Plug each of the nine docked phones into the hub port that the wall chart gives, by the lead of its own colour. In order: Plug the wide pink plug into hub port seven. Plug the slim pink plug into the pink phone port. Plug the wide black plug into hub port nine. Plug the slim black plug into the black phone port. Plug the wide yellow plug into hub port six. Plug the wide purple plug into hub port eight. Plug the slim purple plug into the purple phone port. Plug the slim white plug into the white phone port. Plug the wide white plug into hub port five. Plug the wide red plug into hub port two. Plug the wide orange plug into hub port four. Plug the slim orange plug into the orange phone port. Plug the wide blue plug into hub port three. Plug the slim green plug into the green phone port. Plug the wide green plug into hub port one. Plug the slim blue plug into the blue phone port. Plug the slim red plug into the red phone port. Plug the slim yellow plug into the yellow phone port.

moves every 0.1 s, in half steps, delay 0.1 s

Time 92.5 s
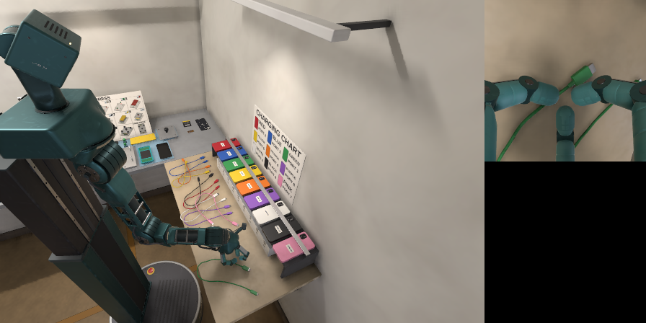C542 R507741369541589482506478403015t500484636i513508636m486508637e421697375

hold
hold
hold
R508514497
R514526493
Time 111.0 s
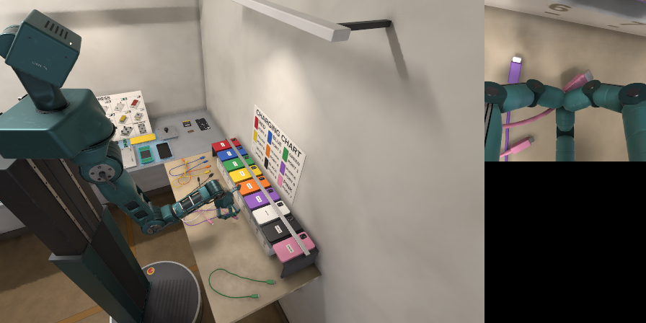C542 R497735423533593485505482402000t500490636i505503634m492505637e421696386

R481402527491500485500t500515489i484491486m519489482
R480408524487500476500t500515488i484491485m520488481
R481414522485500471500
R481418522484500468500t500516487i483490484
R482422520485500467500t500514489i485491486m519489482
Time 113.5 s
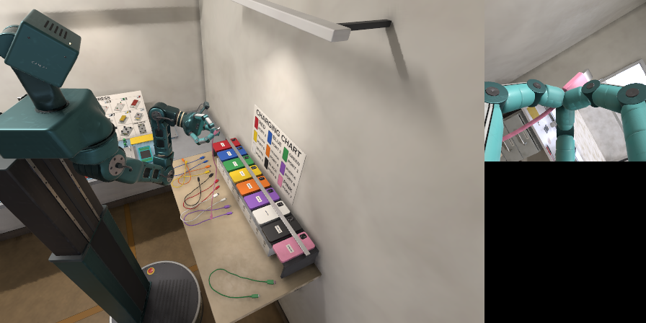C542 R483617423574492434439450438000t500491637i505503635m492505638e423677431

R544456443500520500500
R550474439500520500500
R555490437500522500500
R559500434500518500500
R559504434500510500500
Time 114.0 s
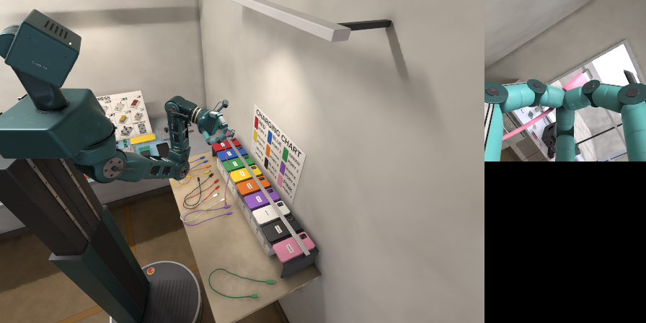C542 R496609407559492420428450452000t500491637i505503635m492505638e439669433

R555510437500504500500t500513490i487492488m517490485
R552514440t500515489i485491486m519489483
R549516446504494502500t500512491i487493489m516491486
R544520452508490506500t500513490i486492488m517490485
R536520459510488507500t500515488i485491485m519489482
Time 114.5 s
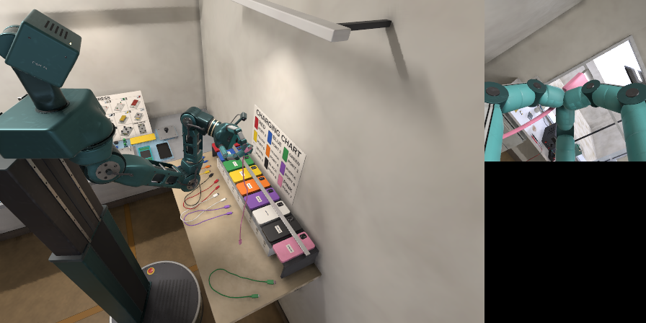C542 R511612390559494419428450452000t500491638i505503636m492505638e452671420

R531516466508490506500t500513490i487493488m517490485
R526512472505492504500
R521508479
R515504483
R512504488
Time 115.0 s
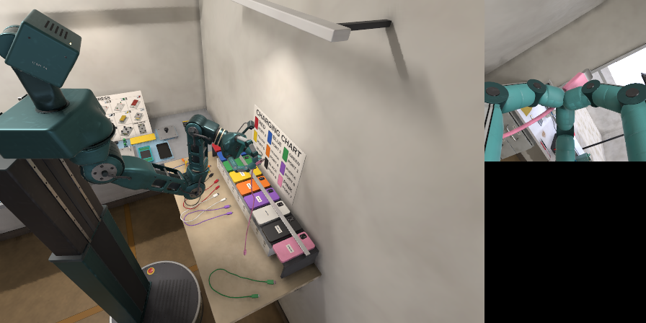C542 R518616382564500423433450445000t500491638i505503636m492505638e458672411

R508502493
hold
R500500500
hold
hold
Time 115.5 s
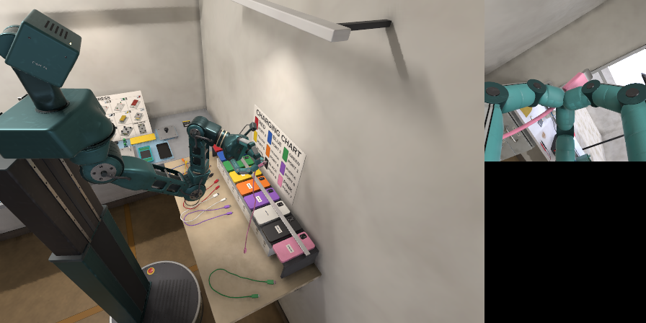C542 R519616381564500423434450445000t500491638i505503636m492505638e459672409

hold
R493514501502504501500
R483532503504508502500
R469552506505512504500
R457568507505516504500
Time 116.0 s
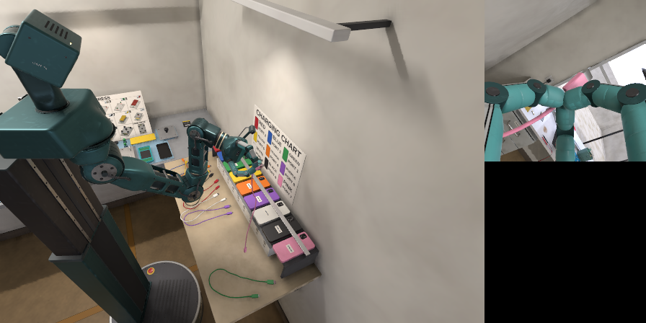C542 R517621381561502421432450446000t500491638i505503636m492505638e456674409

R452582509505518503500
R449590510507520503500
R448592507512522508500
R451592506516520509500
R455594506516514509500i486492488
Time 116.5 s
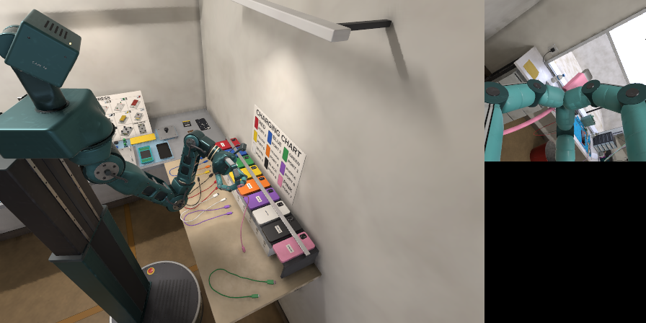C542 R503645383546511412426450455000t500491638i505503636m492505638e440686406

R458598505516508508500t500515488i485491485m519489482
R460598501520502509500t500513490i487493488m517490485
R461596498525500512500
R467598496529500513500t500514489i485492487m518489484
R473596496533500515500t500515487i484491484m520488481
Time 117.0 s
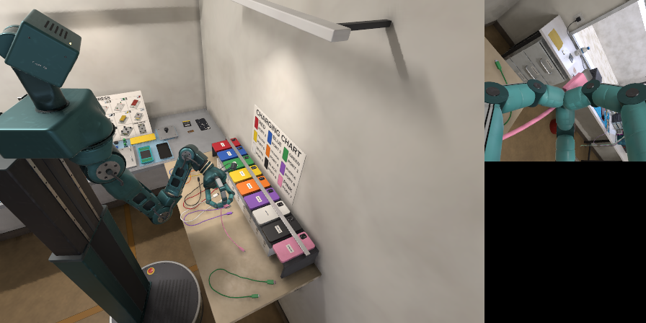C542 R492672384540532414428453449000t500491638i505503636m492505638e425694396

R479586497534500518500t500514489i485492487m518489484
R483574499534500518500t500515487i484491484m520488481
R488564501535500516500t500517486i482490482m522488479
R494556504535498516500
R498550508533494515500t500515487i484491484m520488481
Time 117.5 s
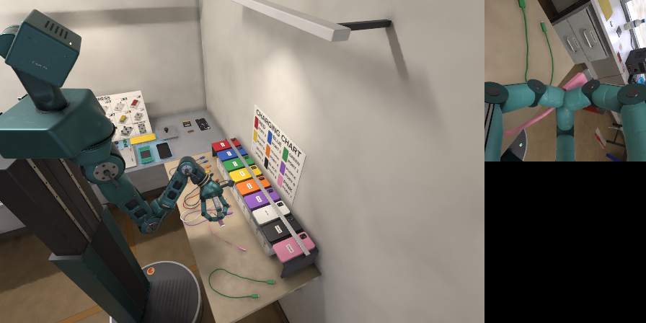C542 R487695385532565431435462434000t500491638i505503636m492505638e417697386

R502546510532492517500t500513490i486492488m517490485
R506542511530488516500
R508540512528484515500i487493488
R509538515524478515500i486492487
R509536515522476514500i487493488
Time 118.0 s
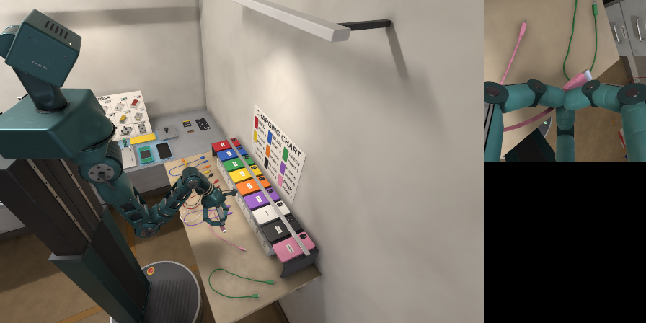C542 R488707389529584455450473418000t500491638i505503636m492505638e416697383

R510532518518472513500i486492487
R511530518515470511500i487493488
R513530519511468509500
R514532517509466509500
R514530517506466505500
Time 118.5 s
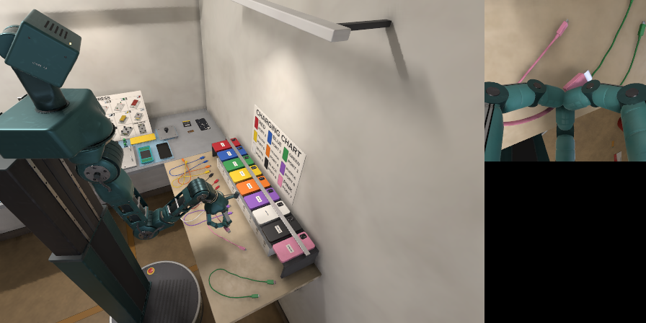C542 R491715394529592472475480405000t500491638i505503636m492505638e417697381

R513530519505466504500
R511528518503466503500
R511528518502464501500
R511530518501464498500
R512534521499466497500
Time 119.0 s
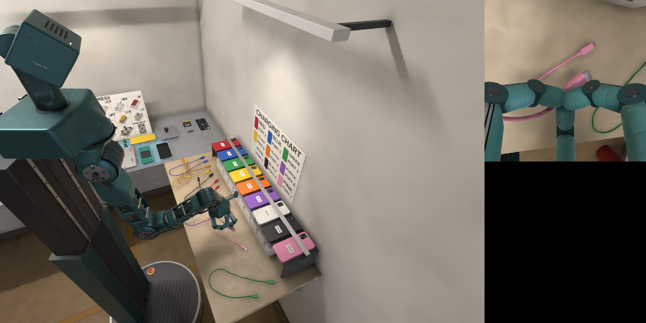C542 R495724399534593486507482402000t500491638i505503636m492505638e419697381

R514534522498466495500
R516534523498464495500
R515532520499466493500
R513530519499466493500
R512528517501466494500
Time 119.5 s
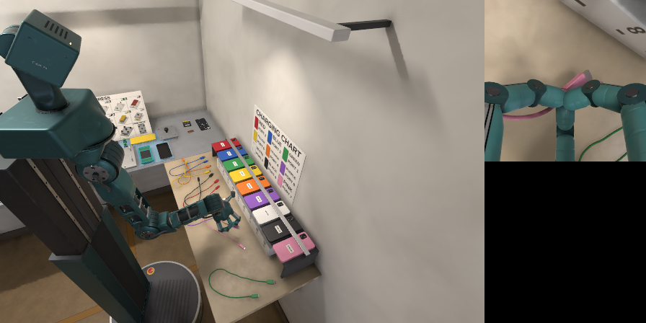C542 R499733405541591496537479410000t500491638i505503636m492505638e420697381

R513524515502466492500
R514522513502466490500
R512520512502466490500
R511516509502470492500
R512514508502474492500
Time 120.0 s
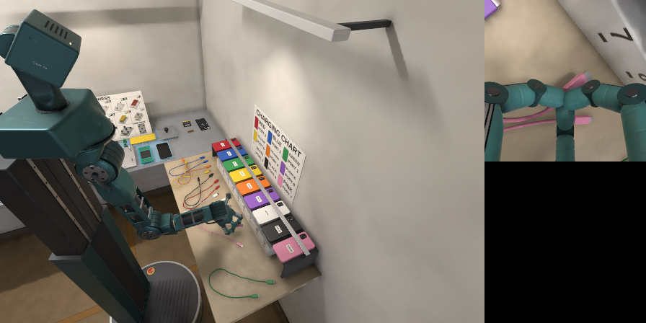C542 R503739409547587511562476425000t500491638i505503636m492505638e422696381

R520514509502478492500
R528514511503480495500
R528510511502486496500
R520506509501490498500
hold
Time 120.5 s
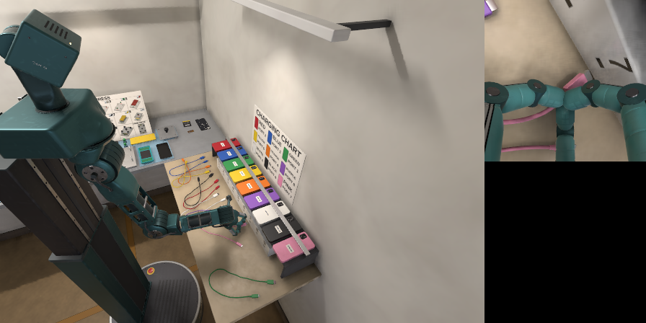C542 R509742412549584521573473437000t500491638i505503636m492505638e427695381

R502500501
hold
hold
R502500501500496496500
R504500502502492490500
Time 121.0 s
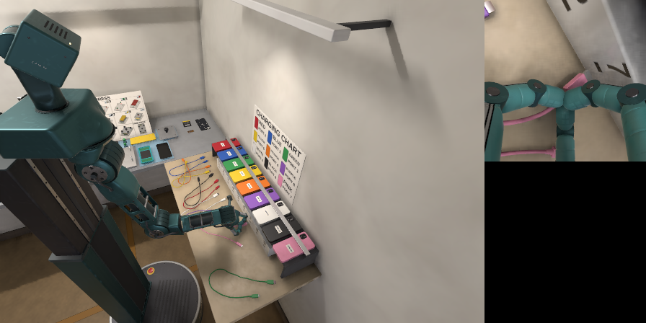C542 R509742413549584522574473438000t500491638i505503636m492505638e429695381

R502498501503492488500
R503498499503492488500
R506498501
R509500504
R512500508
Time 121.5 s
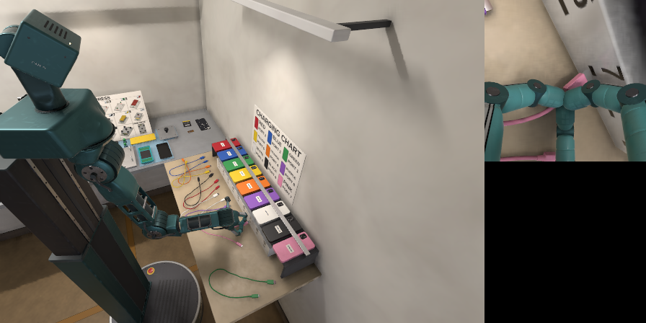C542 R511742413555579527575468442000t500491638i505503636m492505638e427695380

R514502508
R515500507
R516498508i486492487
R520498509t500515488i485491485m519489482
R523498508t500516487i483490483m521488480
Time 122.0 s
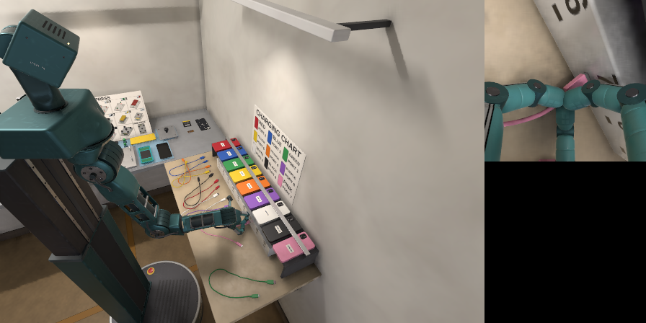C542 R513742414554580527576469443000t500491638i505503636m492505638e430694381

Rt500517486i482490482m522488479
hold
R509496504
R504496502
R502498501
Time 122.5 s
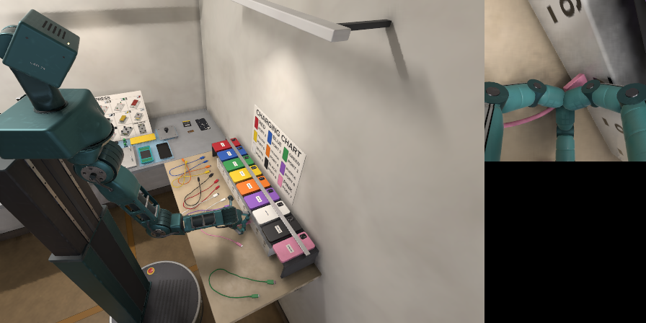C542 R514742415554580527575468442000t500491638i505503636m492505638e431694381

R498500499
hold
Rt500515487i484491484m520488481
Rt500513490i487493488m517490485
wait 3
Rt500511491i489494490m515491487
Rt500504495i496498495m507496493
Rt500496498i505503499m498501497
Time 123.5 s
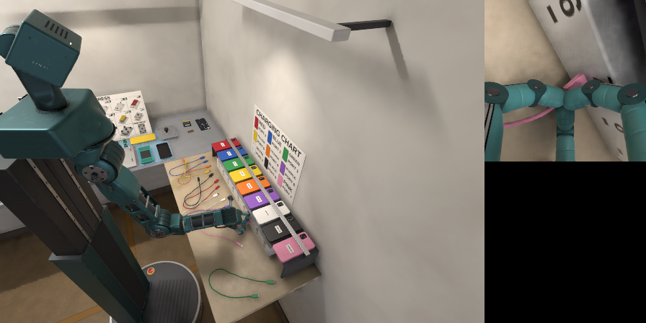C542 R514742415554579527575468442000t500491638i505503636m492505638e430694381

Rt500493499i508505501m494503499
Rt500493500m493504500
Rm495503501
Rt500499500m498501500
hold
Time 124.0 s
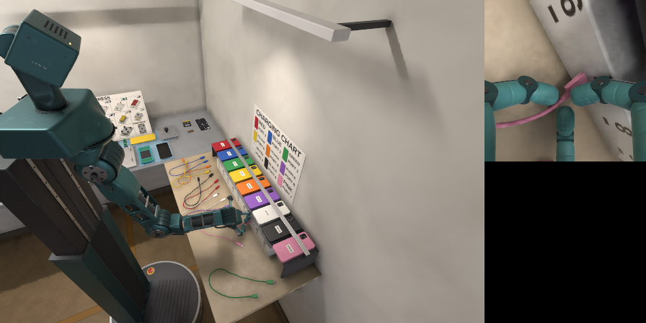C542 R513742415554579527575468442015t500483636i513507636m486508637e430694381

R496496498
R485488493
R476480489500504500500
R471476487501510503500
R474482486500518504500
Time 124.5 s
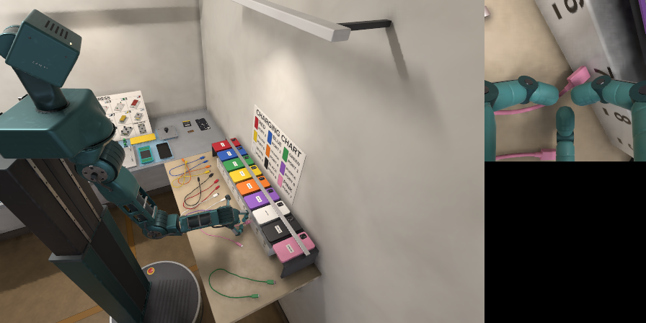C542 R510739413555580526574468441015t500484636i513508636m486508636e427695381

R482488487500528504500
R489494486502536505500
R492496479501538507500
R493498472501536507500
R494500471501536507500
